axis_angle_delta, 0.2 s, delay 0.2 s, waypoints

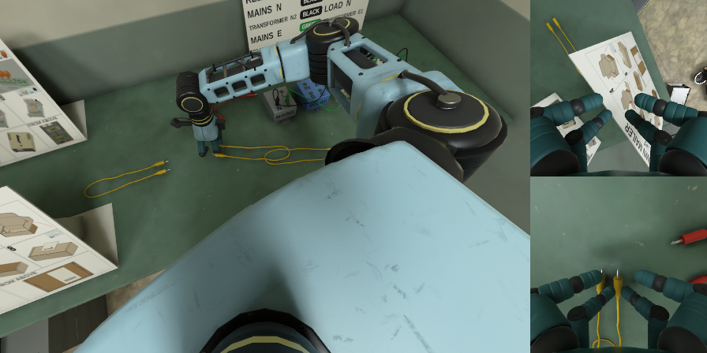R 468 -131 26, 0 0 -100, 77 -63 0, 33, tips 19 -24 109, 19 24 109, -19 10 130, -19 -12 130. L 461 331 327, -1 0 -100, -67 74 0, 32, tips 19 24 109, 19 -24 109, -19 -17 131, -19 17 131. Base. Head -40 68. Camera 99 -36 591, 29 -25 -93, -64 -76 0

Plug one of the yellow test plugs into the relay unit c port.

right position: -4.5 4.8 1.8; rotation: 0.00 0.00 1.00 30.8; index: 0.0 0.0 0.0; middle: 0.0 -1.1 -0.5; ring: 0.0 1.0 -0.4
left position: -0.1 0.0 0.0; rotation: 0.48 -0.40 -0.78 0.7; gripper: 3.2; thumb: 0.0 0.0 0.0; index: 0.0 0.0 0.0; middle: 0.0 0.0 0.0
base: 0.0 0.0 0.0
head: -0.3 -0.4
